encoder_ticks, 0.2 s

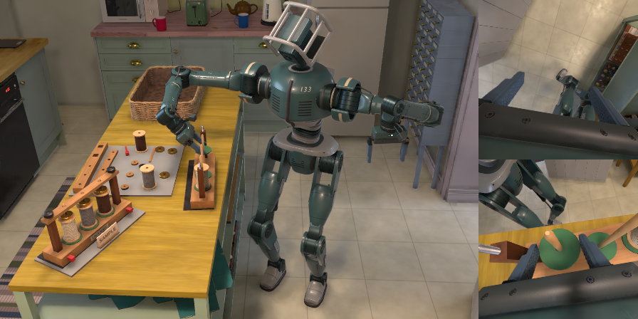R joints 101 73 -109 98 -46 87 -99, 367 -292 122, -33 59 -74, 87 49 0, 68. L joints 114 97 -87 120 -79 115 -126, 288 441 219, 0 1 -100, 48 -87 -1, 110. Torso joints 410. Base. Camera 1911 735 1179, -75 -41 -52, -47 88 -3
3203,2878,804,3168,1530,3035,920,68,3348,3148,1055,3412,1149,3352,620,110,410,0,0,2048

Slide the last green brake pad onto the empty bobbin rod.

3146,2868,794,3155,1510,2987,878,50,3348,3148,1055,3412,1149,3352,619,110,410,0,0,2048
